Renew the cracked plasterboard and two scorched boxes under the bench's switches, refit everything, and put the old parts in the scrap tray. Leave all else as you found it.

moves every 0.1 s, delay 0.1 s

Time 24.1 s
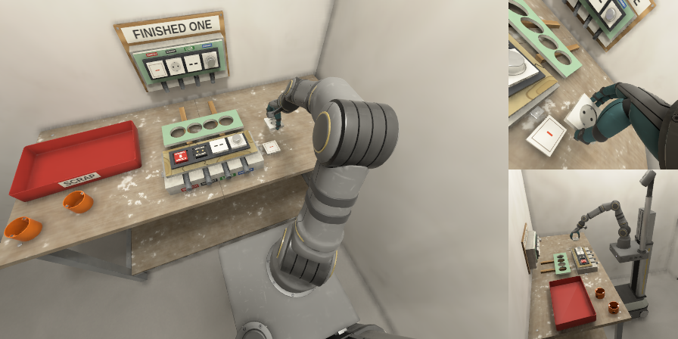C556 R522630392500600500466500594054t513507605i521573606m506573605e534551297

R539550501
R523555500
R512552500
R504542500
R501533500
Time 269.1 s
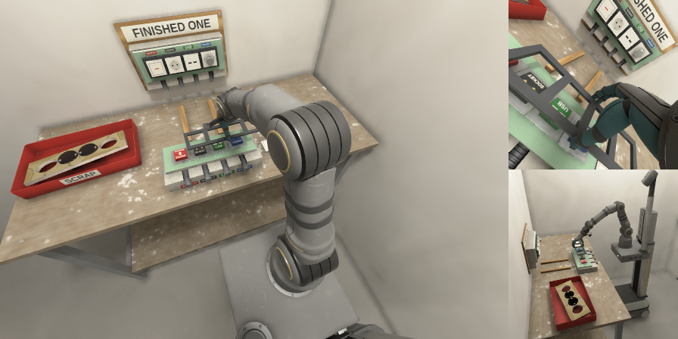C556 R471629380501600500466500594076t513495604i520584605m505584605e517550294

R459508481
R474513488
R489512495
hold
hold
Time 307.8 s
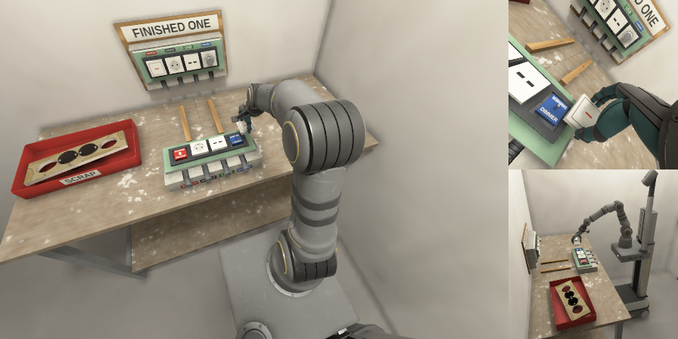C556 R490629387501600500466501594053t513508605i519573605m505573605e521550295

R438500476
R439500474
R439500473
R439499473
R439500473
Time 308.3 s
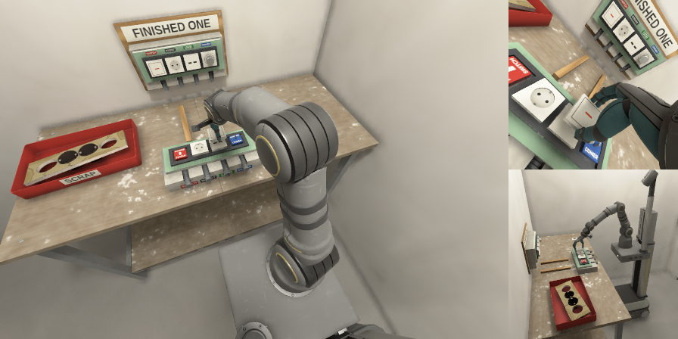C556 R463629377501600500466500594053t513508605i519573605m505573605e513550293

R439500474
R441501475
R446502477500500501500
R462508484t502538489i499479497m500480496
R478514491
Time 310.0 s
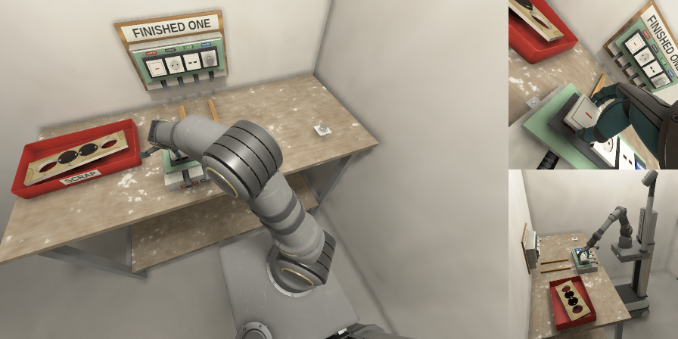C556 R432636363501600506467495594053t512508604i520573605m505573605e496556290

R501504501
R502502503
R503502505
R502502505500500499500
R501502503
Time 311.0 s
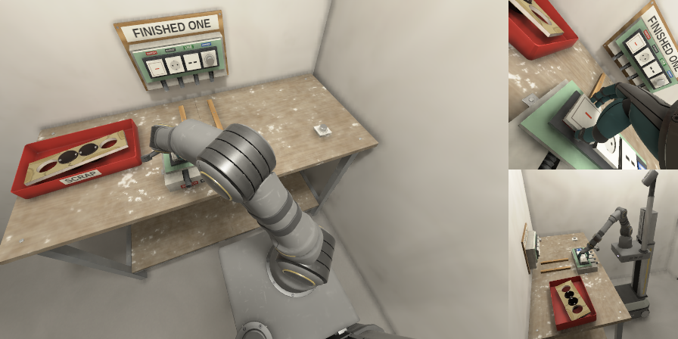C556 R432639364502600509467492594053t512507604i520572605m505572605e494557290

R502501495499500503500
R503501496498500503500
R504501498497500503500
R504502500496500501500
R503502500495500499500
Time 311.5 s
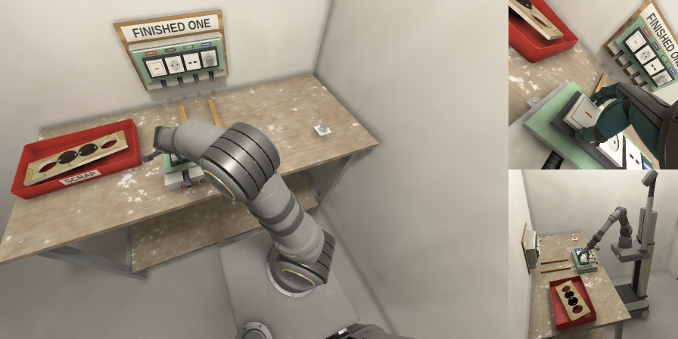C556 R433639363498600507468493594053t512508604i521573606m506574605e496556289

R501502501
R499502501496500499500
R499502501497500499500
R500502502t504538489i498478497m499479495
hold
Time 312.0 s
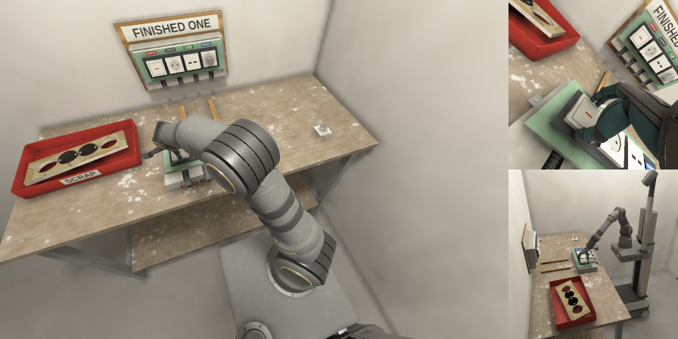C556 R433640364499600502468498595053t512508604i521573606m506573605e496557292

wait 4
Rt502520497i499489499m500489498
Rt499500500i500499500m500499500
Rt500499500i500501500m500501500
Rt500499500i500502500m500502500
Rt500499500i500502500m500502500
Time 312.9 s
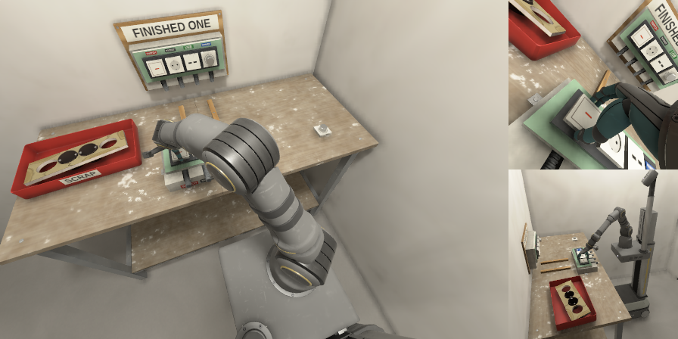C556 R433640364499600501468499595056t513505604i520574605m505574605e496557293

Rt500499500i500503500m500503500
Rt500491499i500508500m500507500
Rt500494500i500506500m500505500
Rt500497500i500502500m500502500
Ri500498500m500498500
Rt500502500i500496500m500497500
Rm500498500
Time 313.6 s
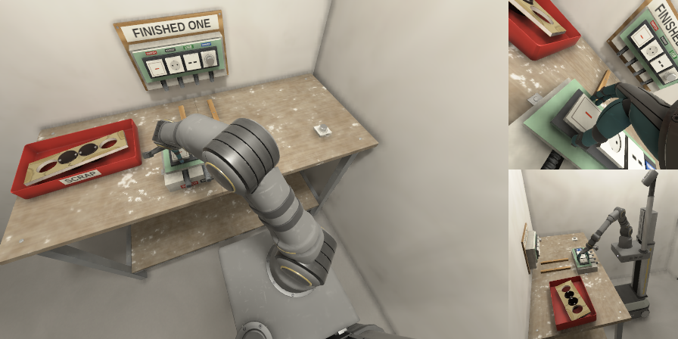C556 R433640364499600501468499595067t512499604i520579606m505579605e496557293

R500498500499499500500
R500495500499498499500
R500492501
R500489501
R501490501
hold
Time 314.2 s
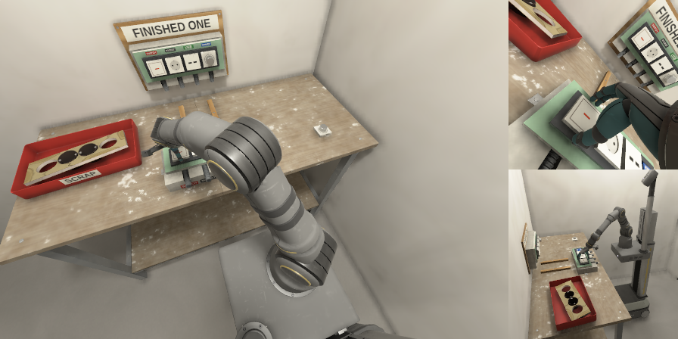C556 R432638364500600500466500594065t512500604i520578606m505578605e497557293

hold
hold
hold
R500499501t500507500i500495500m500495500
R500498501t500513500i500490500m500489500
R501499501t500513500i500489500m500488500
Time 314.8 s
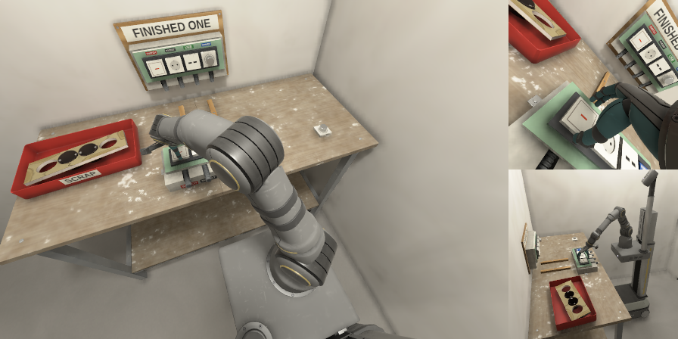C556 R432637364500600500466500594063t512502604i520577606m505577605e497556293

R501500500t500504500i499499500m500498500
R501501500t501515498i499493499m500493498
Rt500502500i500496500m500496500
R501502501t501510499i500493499m500493499
R501502501t500496501i500499500m500500501
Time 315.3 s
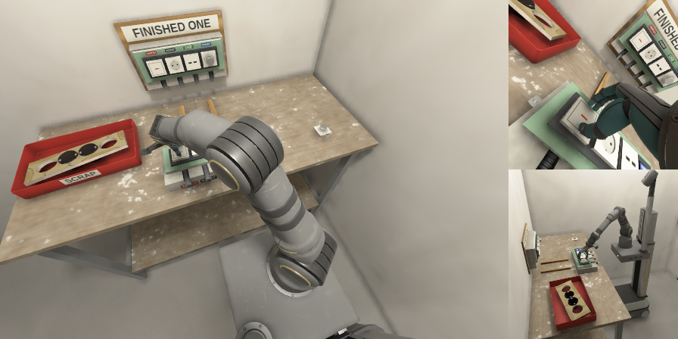C556 R432637364500600500466500594034t513518604i520564605m505564605e497556293

R501503501i500501500
R501502500
hold
hold
hold
R501501501
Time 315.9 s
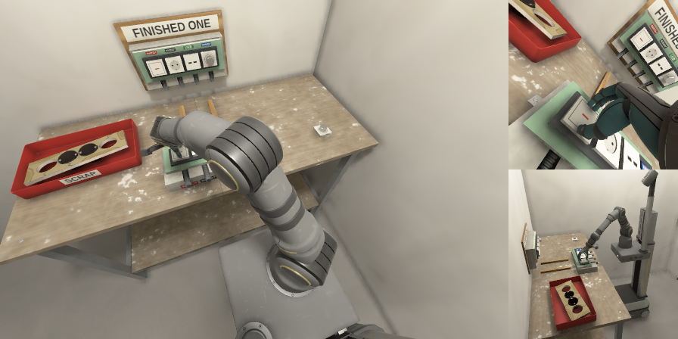C556 R432638364500600500466500594037t513515605i520564605m505565605e497557293

R501503501
R501506501m500499500
R501509500
R501512500
R501513500
R501514500t500499500
R501515500
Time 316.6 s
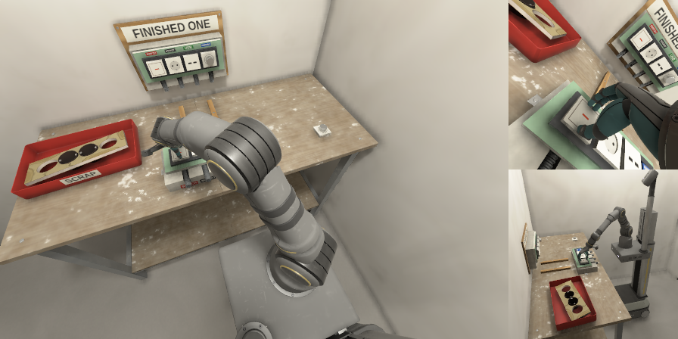C556 R432638364499600501466499594038t513515604i520565605m505565605e496557294

R501516500
hold
R501517500
hold
Ri500500501
Rt500505500i500498500m500498500
Rt501512498i500494499m500494499
Rt501519497i499491499m500491498
R501516500t501517497i499491499m500493498
R500512501t501514498i499492499m500498500
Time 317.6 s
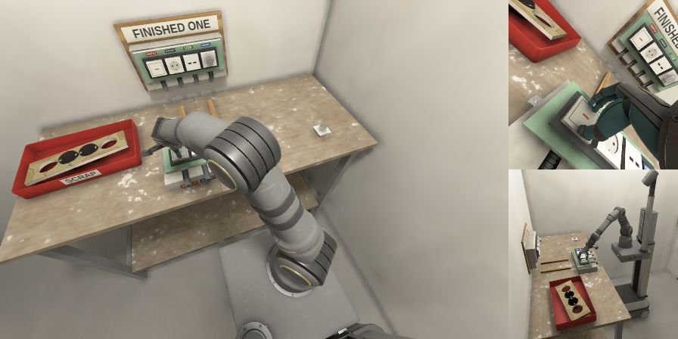C555 R432638365499600500466499594035t513515604i520565605m505559604e495557294

R501509501t501509499i500494499m500502501
R501504501t501503500i500495500m500504501
R503500501t500499501i500497500m500504501
R512495504t500497501i500498500m500503501
R525491508t500496501m500503501
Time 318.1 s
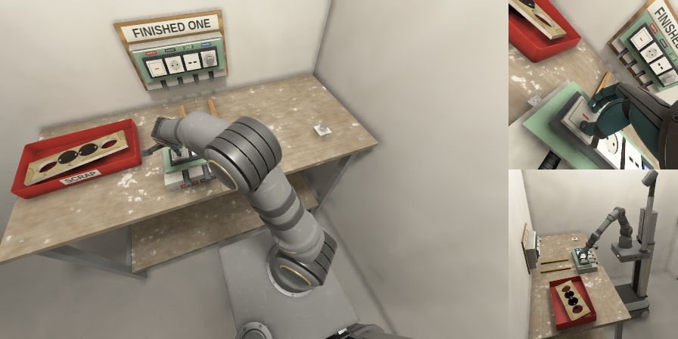C556 R432638364499600500466499594028t513522603i520564605m505560604e496557293

R538491513
R544495515t500495500i500502500m500503500
R537503513m500502500
R523504508
R509504504
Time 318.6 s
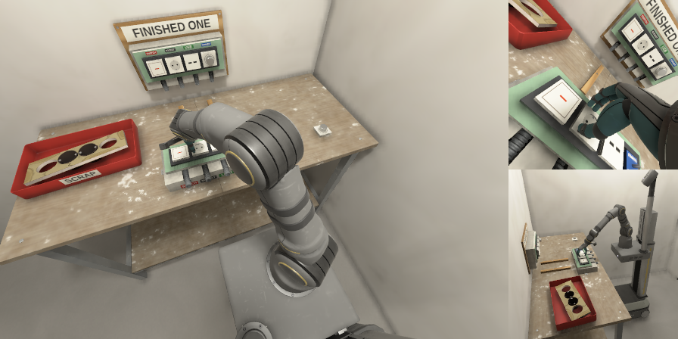C556 R446636368500600500466500594035t513516604i520564605m505564605e504553293

hold
hold
R503497501
R504496502
R505499502
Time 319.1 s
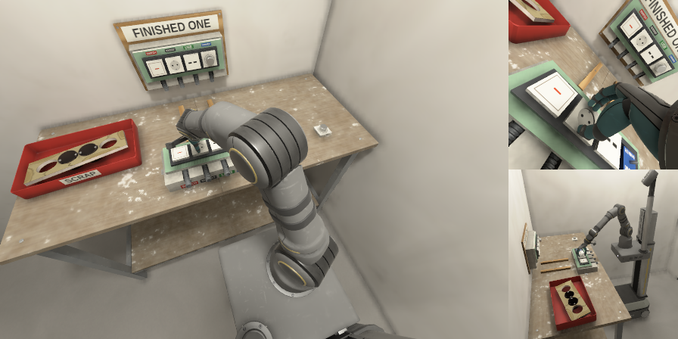C556 R448637369500600500466500594037t513515604i520564605m505564605e505553293

R503504502
R501506501
hold
hold
R501500501
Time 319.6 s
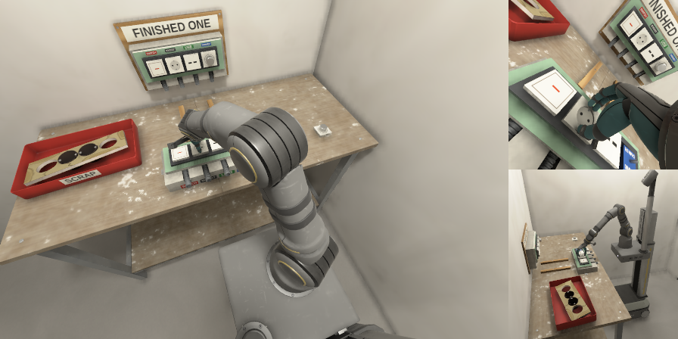C556 R449638370500600500466500594037t513515604i520564605m505564605e505553293

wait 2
R501503500
R501506500
R501508500
R501511500t500499501i500500501
R501513500m500500501
R501515500
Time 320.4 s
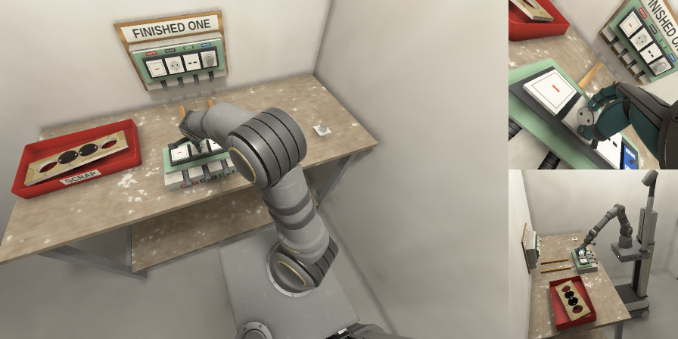C556 R449638370499600501466499594037t513515604i520564605m505564605e504553294

R501515500
R501516501
Ri501501500
Ri501501500m500501501
R501516500
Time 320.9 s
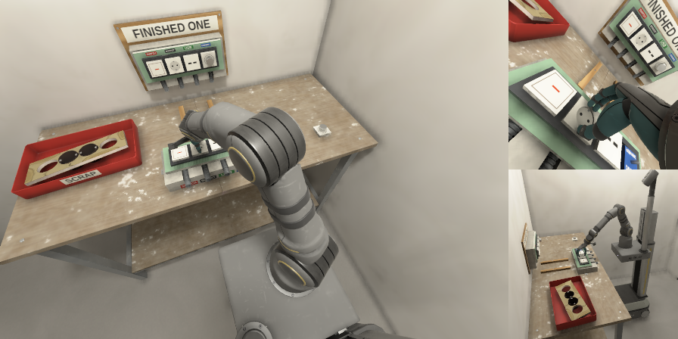C555 R448638371499600501466499594037t513514604i520564605m505564605e503554295

hold
Rm500502501
Ri501502500
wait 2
R501512500
R501508500
R501504500m500502502
R503500501i500501501
R513495504
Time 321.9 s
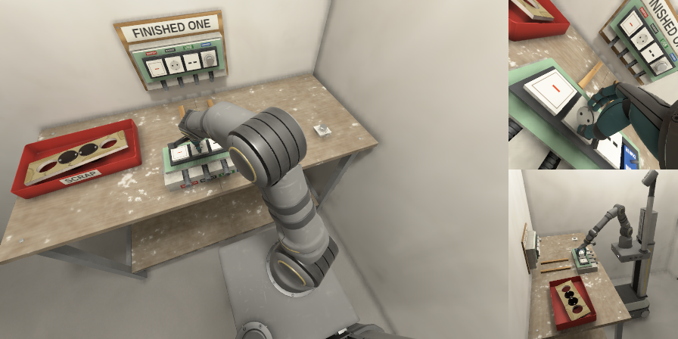C556 R449638370500600500466500594037t513515604i520565605m505564605e504553294

R525492509i500499500
R538492514
R543496516m500499499
R538503513
R527507509
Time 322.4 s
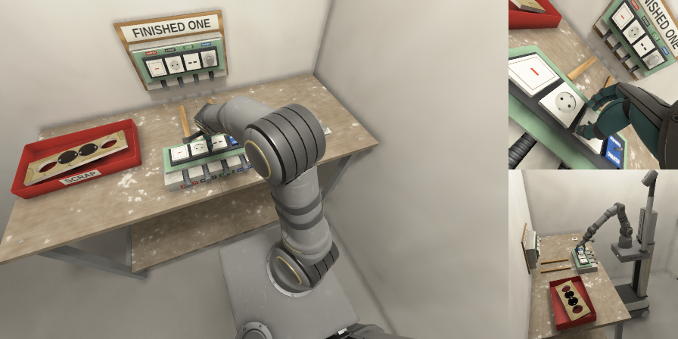C556 R461636374500600500466500594038t513514605i521564605m505565606e510551293

R514507505
hold
hold
hold
R501502501
R501505501i499500500
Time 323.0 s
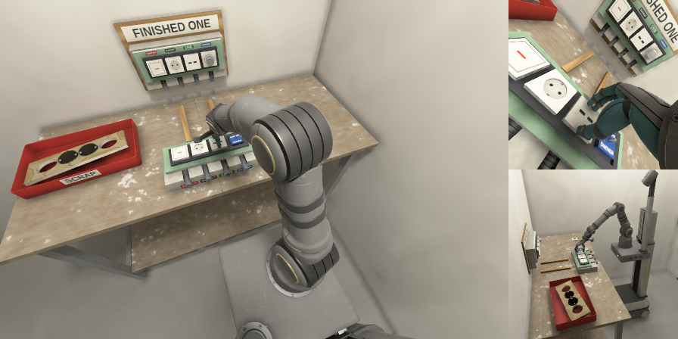C556 R466638376500600500466500594038t513514605i521564605m505564605e512551294

R501508500
R501511500
R501513500t500501499
R501514500
R501515500
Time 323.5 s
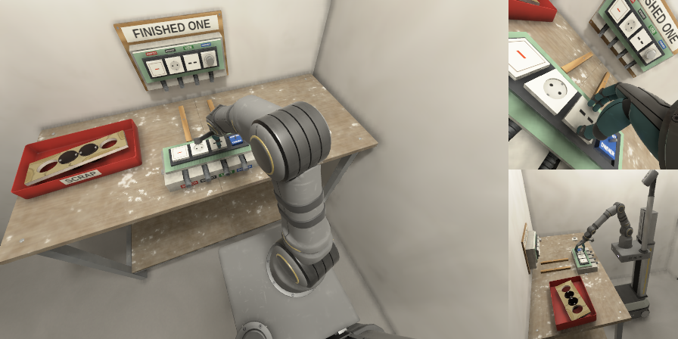C555 R465638376499600502466498594038t513513604i520564605m505564605e511551295

R501516500
hold
Rt500503501
R502516500
hold
Rt501503500i500501501m501502501
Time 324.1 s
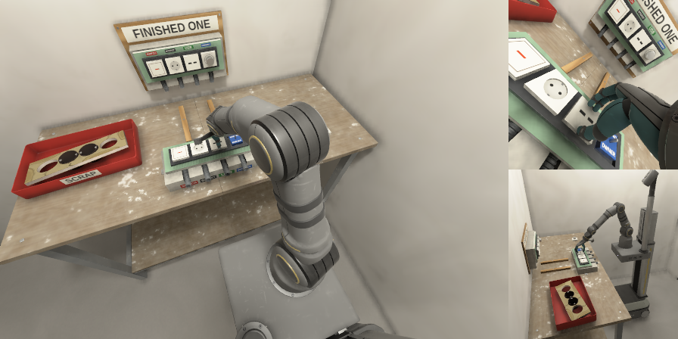C555 R465639377499600502466497594038t512513604i520564605m505564605e511551295

Rt501504500
Rm501502502
hold
R501514500t501497500i499508501m501510502
R501510500t501490500i499516500m501517501
R501506500t501484500i499522499m501524500
R501502501t501481499i499525498m501524499
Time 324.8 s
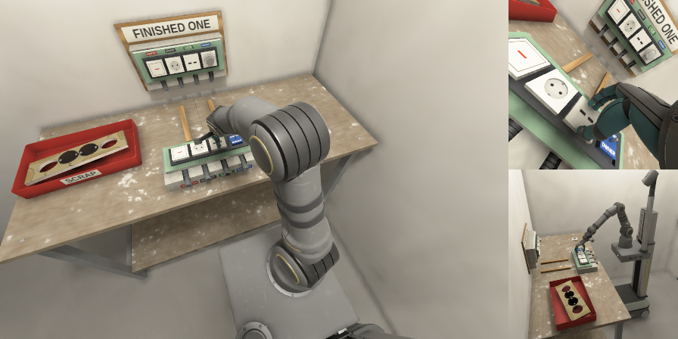C555 R465638377499600502466498594040t513513604i520565605m505567605e511551295

R503493503t500490499i499524497
R506475503t499498500i500506499m499498500
R518467505t499502500i501494501m499492501
R537474511i501490502m499492501
R553486517
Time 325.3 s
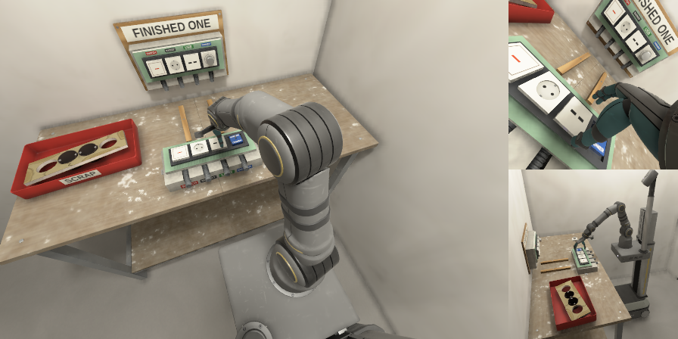C556 R469632377500600500466500594073t512498604i520585605m505583605e514550293

R562495519m500498500
R565498520
R565499520
R565500520
R565500520
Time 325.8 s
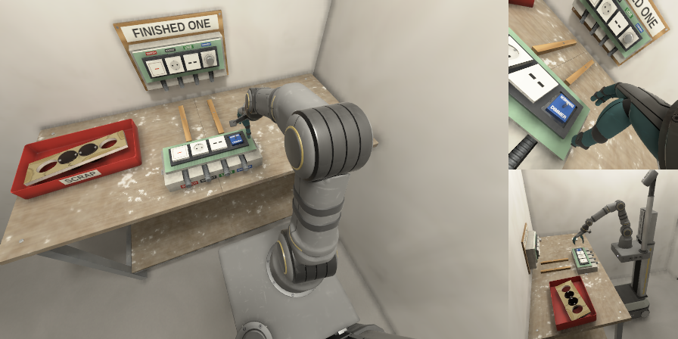C556 R492630384500600500466500594069t512499604i520580605m505580605e523549292

R565500519
R565500519
R564500519
R564501520
R565501520
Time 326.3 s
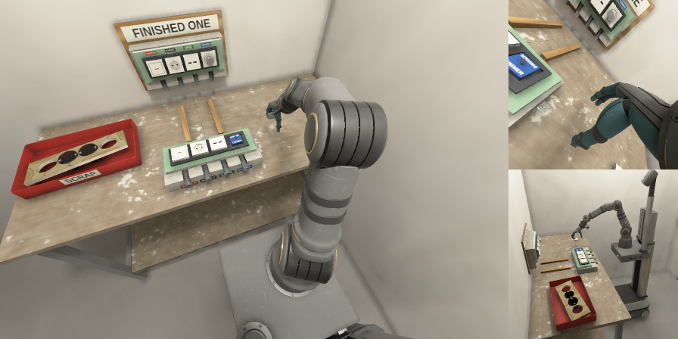C556 R521629392500600500466500594069t512499604i520580605m505580605e530550297

R565501520500501500500
R565500519
R564500519
R564501519
R564504520
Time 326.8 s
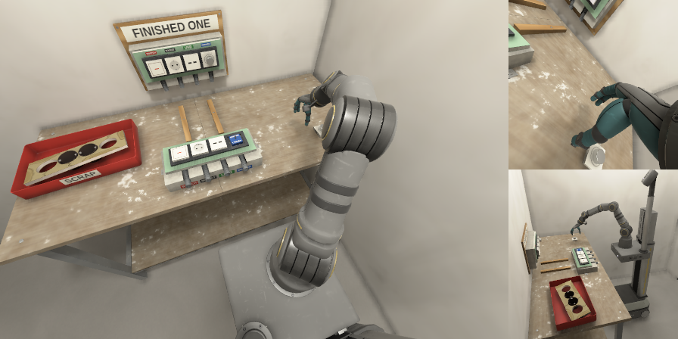C556 R548630401500600500467500594069t512499604i520580605m505580605e539556305

R563510519
R559520518
R550531515
R537542511
R523544507
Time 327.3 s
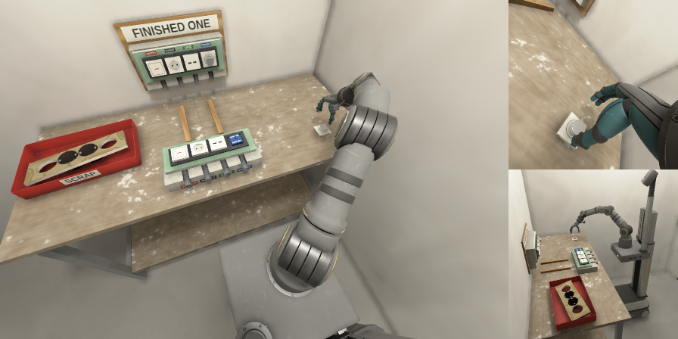C556 R573637408500600500467500594069t512499604i520580605m505580605e551568315

R511540503
R503527501
R500515500
hold
hold
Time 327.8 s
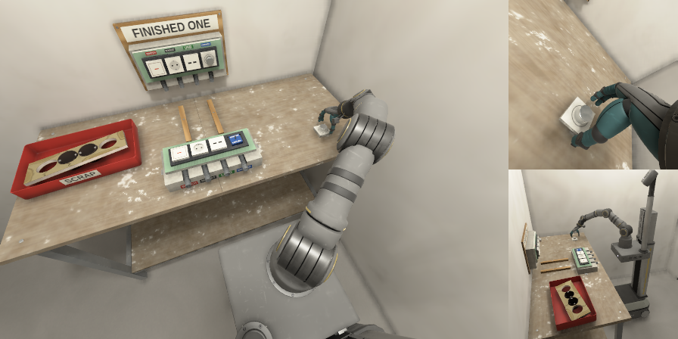C556 R577650409500600500467500594069t512499604i520580605m505580605e556576319

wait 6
R499500500
hold
hold
R499499500
hold
hold
R498499504
R497499507
R497499507
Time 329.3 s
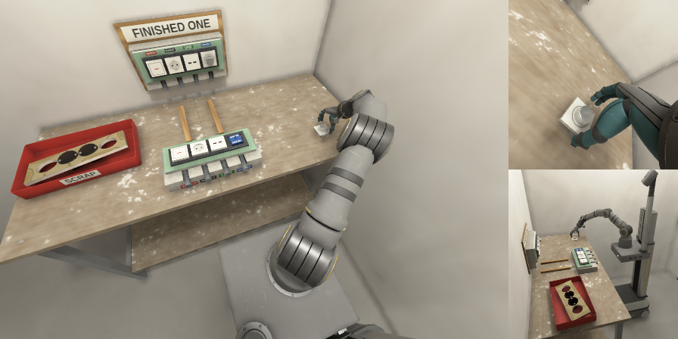C556 R577650410500600500467500594069t512499604i520580605m505580605e556576319

hold
hold
hold
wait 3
R500508501500501500500
R500517501
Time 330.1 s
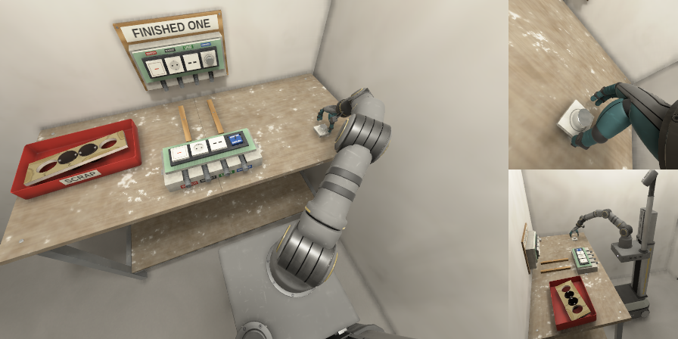C556 R576650411500600500467500594069t512499604i520580605m505580605e556577320

R500522501
R500520501
R499513500
R499506500
hold
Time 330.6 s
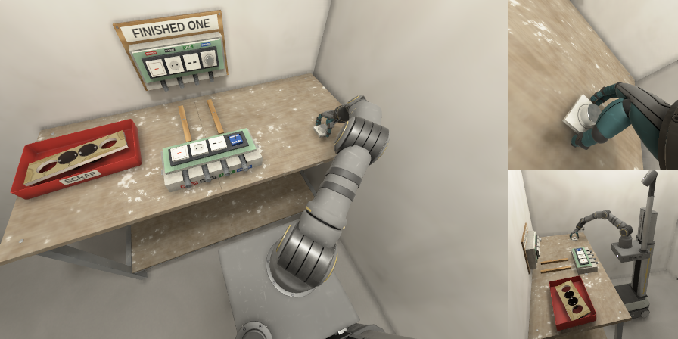C556 R576657411500600500468500595069t512499604i520580605m505580605e557580322

hold
Rt500505500i500498500m500497500
Rt500507500i500495500m500495500
Rt500507500m500495500
Rt500506500i500495500m500495500
Rt500506500i500495500m500495500
Rt500501500i500495500m501500500
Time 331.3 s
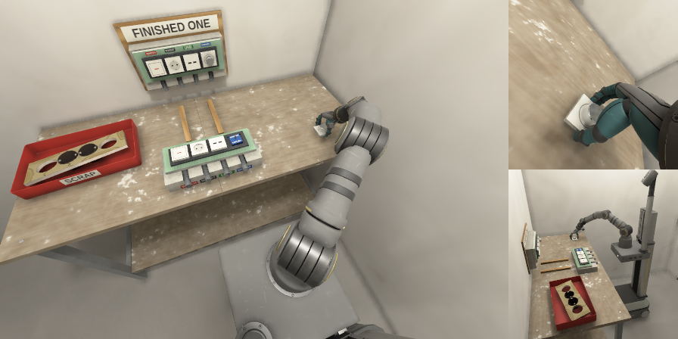C556 R576657411500600500468500595057t513505604i520575605m505575605e557581322

Rt500509500i500497500m500497499
Rt501524497i499491500m500490498
Rt503538492i499484499m499483497
Rt504539490i499481498m499481496
Rt504539489i499479498m499479496
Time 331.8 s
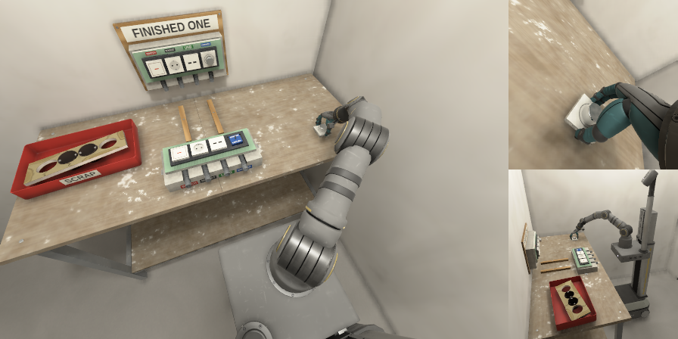C556 R576657411500600500468500595053t512508604i520574605m505574605e557581322

hold
hold
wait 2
R500483500
R498465500
R491446498
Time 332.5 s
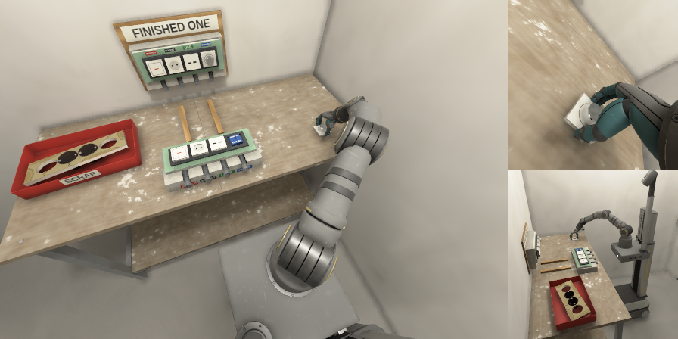C556 R576657411500600500468500595053t513508605i520573605m505574605e557580322

R481440494
R467445490
R455454486
R443467483
R437478481
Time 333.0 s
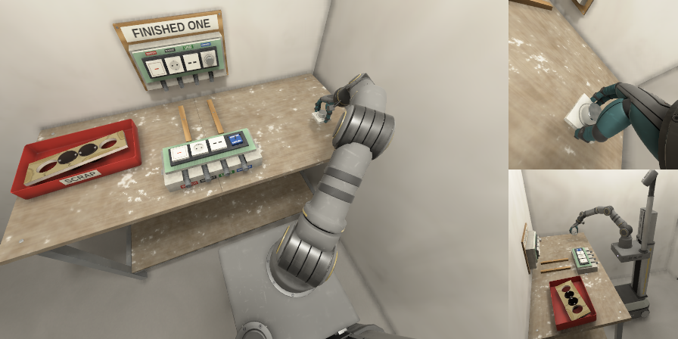C556 R567635409500600500468500595053t513508605i520573605m505574605e549567315

R434489479
R433495479499499500500
R433499479
R433499479
R432500479
